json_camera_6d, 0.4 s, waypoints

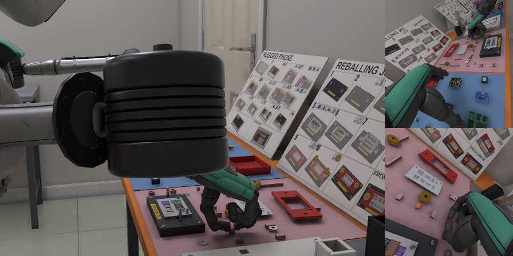R 66 175 759, 3 98 22, 99 -6 15, 0, tips 17 37 106, 19 58 107, 7 43 69, -10 41 61, -22 40 55. L -66 13 1099, 7 99 -8, -79 11 60, 96, tips 15 12 123, 21 -106 124, 4 -106 125, -13 -107 122, -28 -104 102. Base. Camera 335, 0 -98 -21
{"right": {"position": [0.066, 0.175, 0.759], "rotation": [-0.156, -0.213, 0.965, 0.987, -0.061, 0.146], "gripper": 0.000, "thumb": [0.017, 0.037, 0.106], "index": [0.019, 0.058, 0.107], "middle": [0.007, 0.043, 0.069], "ring": [-0.010, 0.041, 0.061], "little": [-0.022, 0.040, 0.055]}, "left": {"position": [-0.066, 0.013, 1.099], "rotation": [-0.608, -0.017, -0.794, -0.791, 0.107, 0.603], "gripper": 0.096, "thumb": [0.015, 0.012, 0.123], "index": [0.021, -0.106, 0.124], "middle": [0.004, -0.106, 0.125], "ring": [-0.013, -0.107, 0.122], "little": [-0.028, -0.104, 0.102]}, "base": [0.000, 0.000, 0.000]}

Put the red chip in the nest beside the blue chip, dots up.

{"right": {"position": [0.043, 0.138, 0.766], "rotation": [-0.156, -0.213, 0.965, 0.987, -0.063, 0.145], "gripper": 0.000, "thumb": [0.018, 0.040, 0.105], "index": [0.019, 0.057, 0.107], "middle": [0.007, 0.043, 0.069], "ring": [-0.010, 0.041, 0.061], "little": [-0.021, 0.040, 0.055]}, "left": {"position": [-0.066, 0.013, 1.099], "rotation": [-0.608, -0.017, -0.794, -0.791, 0.107, 0.603], "gripper": 0.096, "thumb": [0.015, 0.012, 0.123], "index": [0.021, -0.106, 0.124], "middle": [0.004, -0.106, 0.125], "ring": [-0.013, -0.107, 0.122], "little": [-0.028, -0.104, 0.102]}, "base": [0.001, 0.000, 0.000]}
